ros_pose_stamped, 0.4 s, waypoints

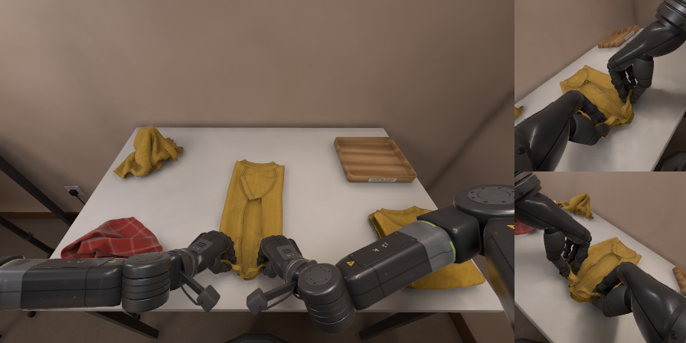R 316 -15 806, 8 25 -96, 96 25 14, 1, tips 16 37 125, 22 52 126, 4 53 124, -13 48 121, -27 49 110. L 322 68 805, 3 -26 -96, -90 42 -14, 0, tips 17 -38 124, 21 -53 126, 6 -52 125, -12 -45 120, -27 -49 109. Base. Head 0 42. Camera 111 1 1346, 69 0 -72, 0 -100 0
right_pose: {position: {x: 0.3164, y: -0.0146, z: 0.8056}, orientation: {x: -0.600, y: -0.789, z: -0.125, w: 0.045}}
right_gripper: {position: 0.0005}
right_thumb: {thumb_x: 0.0155, thumb_y: 0.0366, thumb_z: 0.1245}
right_index: {index_x: 0.0216, index_y: 0.0516, index_z: 0.1261}
right_middle: {middle_x: 0.0036, middle_y: 0.0526, middle_z: 0.1242}
right_ring: {ring_x: -0.0127, ring_y: 0.0477, ring_z: 0.1213}
right_little: {little_x: -0.0271, little_y: 0.0487, little_z: 0.1096}
left_pose: {position: {x: 0.3218, y: 0.0685, z: 0.8048}, orientation: {x: 0.526, y: -0.840, z: 0.120, w: 0.056}}
left_gripper: {position: 0.0000}
left_thumb: {thumb_x: 0.0170, thumb_y: -0.0377, thumb_z: 0.1243}
left_index: {index_x: 0.0212, index_y: -0.0526, index_z: 0.1263}
left_middle: {middle_x: 0.0057, middle_y: -0.0522, middle_z: 0.1251}
left_ring: {ring_x: -0.0116, ring_y: -0.0448, ring_z: 0.1196}
left_little: {little_x: -0.0272, little_y: -0.0491, little_z: 0.1095}
base: {forward: 0.0000, left: 0.0000, turn_left: 0.000}
head: {pan: 0.000, tilt: 0.732}

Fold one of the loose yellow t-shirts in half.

right_pose: {position: {x: 0.3256, y: -0.0232, z: 0.8351}, orientation: {x: -0.600, y: -0.789, z: -0.125, w: 0.046}}
right_gripper: {position: 0.0000}
right_thumb: {thumb_x: 0.0204, thumb_y: 0.0778, thumb_z: 0.1009}
right_index: {index_x: 0.0181, index_y: 0.0261, index_z: 0.1129}
right_middle: {middle_x: 0.0052, middle_y: 0.0431, middle_z: 0.1195}
right_ring: {ring_x: -0.0126, ring_y: 0.0479, ring_z: 0.1213}
right_little: {little_x: -0.0270, little_y: 0.0487, little_z: 0.1096}
left_pose: {position: {x: 0.3313, y: 0.0749, z: 0.8352}, orientation: {x: 0.526, y: -0.840, z: 0.120, w: 0.056}}
left_thumb: {thumb_x: 0.0207, thumb_y: -0.0775, thumb_z: 0.1012}
left_index: {index_x: 0.0184, index_y: -0.0256, index_z: 0.1130}
left_middle: {middle_x: 0.0050, middle_y: -0.0415, middle_z: 0.1195}
left_ring: {ring_x: -0.0114, ring_y: -0.0437, ring_z: 0.1190}
left_little: {little_x: -0.0271, little_y: -0.0490, little_z: 0.1095}
base: {forward: 0.0001, left: 0.0000, turn_left: 0.000}
head: {pan: -0.003, tilt: 0.731}
